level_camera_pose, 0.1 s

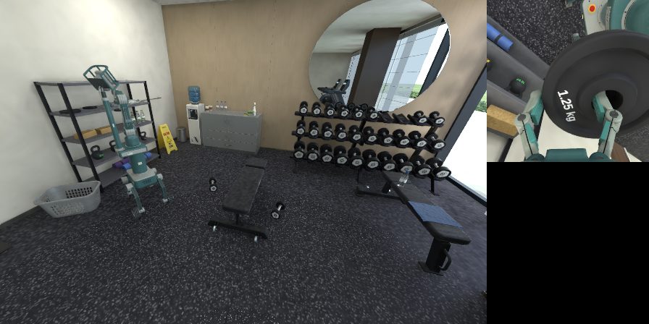R -1518 431 2259, 1 100 -1, 53 -1 -85, 52. Base. Camera 1642, 1 44 90, 100 -3 0
R121608815501600499553499415052 B500500500

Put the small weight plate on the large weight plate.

R121607815502600498553497415042 B549505517
